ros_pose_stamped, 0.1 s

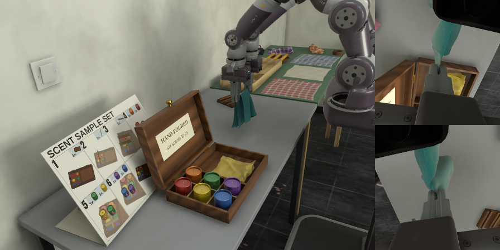R 444 62 205, 0 2 -100, 100 1 0, 3. L 444 189 208, 0 -1 -100, -100 0 0, 2. Base. Camera 14 1201 650, 49 -75 -45, -85 -52 -6
right_pose: {position: {x: 0.4436, y: 0.0621, z: 0.2049}, orientation: {x: -0.705, y: -0.710, z: -0.006, w: 0.005}}
right_gripper: {position: 0.0028}
left_pose: {position: {x: 0.4438, y: 0.1891, z: 0.2078}, orientation: {x: 0.707, y: -0.707, z: 0.005, w: 0.003}}
left_gripper: {position: 0.0019}
base: {forward: 0.0000, left: 0.0000, turn_left: 0.000}

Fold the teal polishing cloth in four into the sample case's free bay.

right_gripper: {position: 0.0007}
left_pose: {position: {x: 0.4439, y: 0.1892, z: 0.2077}, orientation: {x: 0.707, y: -0.707, z: 0.005, w: 0.003}}
left_gripper: {position: 0.0014}
